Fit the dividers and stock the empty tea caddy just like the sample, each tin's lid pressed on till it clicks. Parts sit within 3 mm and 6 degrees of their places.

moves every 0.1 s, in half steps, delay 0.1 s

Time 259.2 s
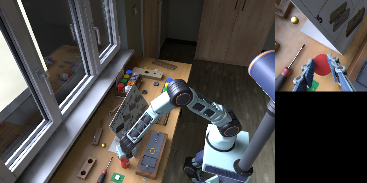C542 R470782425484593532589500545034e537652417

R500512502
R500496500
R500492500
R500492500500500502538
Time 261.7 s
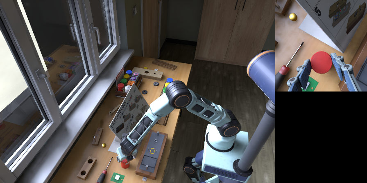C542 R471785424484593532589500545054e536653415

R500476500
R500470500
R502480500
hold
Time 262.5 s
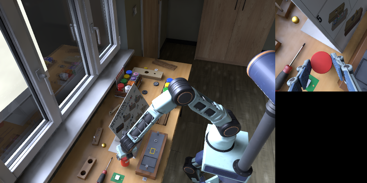C542 R471779423484593532589500545054e539650416

R500454502e522478518
R501424504
R505404509
R509394518
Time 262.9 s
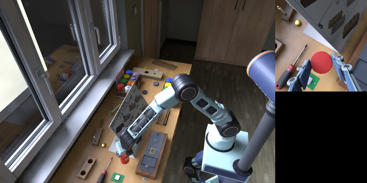C542 R471770424484593532589500545054e544645419

R514396527
R520402538
R524408550
R533420564
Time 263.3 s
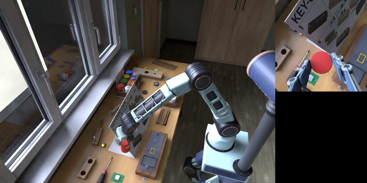C542 R474747430483593532589501545054e558635424

R539432575
R545448586
R546460592
R548476595
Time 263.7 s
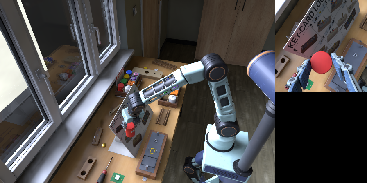C542 R482731446483593532589501545054e573628428

R552488595
R552496597
R551502599
R552508597500502498500
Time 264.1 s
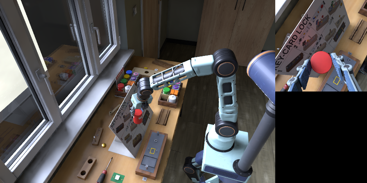C542 R493728467483593532589501545054e583625431

R552514595
R552516597
R550518595
R550522593
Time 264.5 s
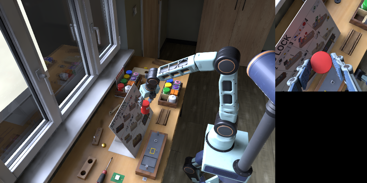C542 R505731488484594532590500545054e586624434

R552524595
R552526595
R548528593
R548530593
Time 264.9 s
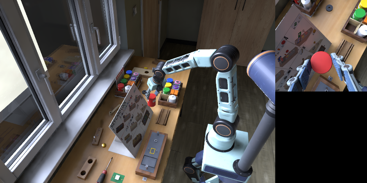C542 R516736509484593532590500545054e585625439

R550530593
R550530593
R549532591
R549536591
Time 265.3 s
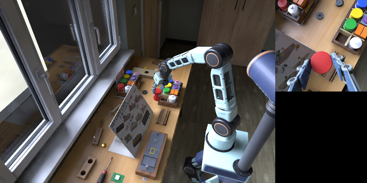C542 R527743530484593532590500544054e581629450

R549538591e503526569
R547540588
R544542584
R534542564
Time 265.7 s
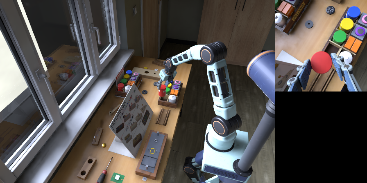C542 R537751550484593532590500544054e581635465

R524536542
R511520518
R501506504
hold
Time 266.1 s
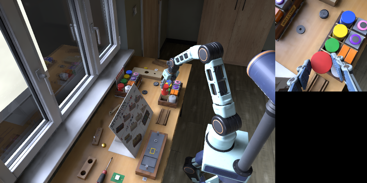C542 R543759561484593533590500544054e582640475

hold
hold
R502520500500498500500
R502540500
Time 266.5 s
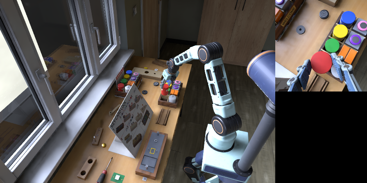C542 R543759561484593533590500544054e582640475

R500546500
R500536500
R500536498
R500536500
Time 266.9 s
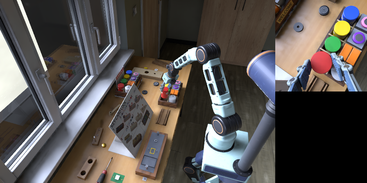C542 R543768561484593533589500545054e580644479

R500540500
R500540500
R500536498
R500530500
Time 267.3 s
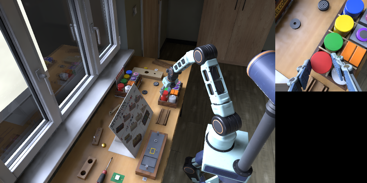C542 R543776561484593533589499545054e579648483

R500520500
R500512500
hold
hold
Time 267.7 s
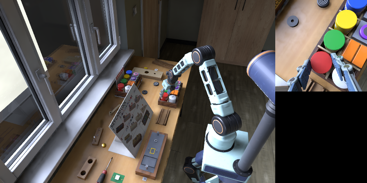C542 R543781561484593533589499545054e578650486

R500502500500500500510
R500502500500500500509
hold
hold
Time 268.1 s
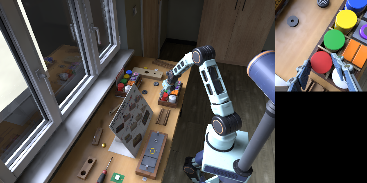C542 R543782561484593533589500545060e578650486

R500490500
R500474500
R504454501500500500540
R508434499500500500540
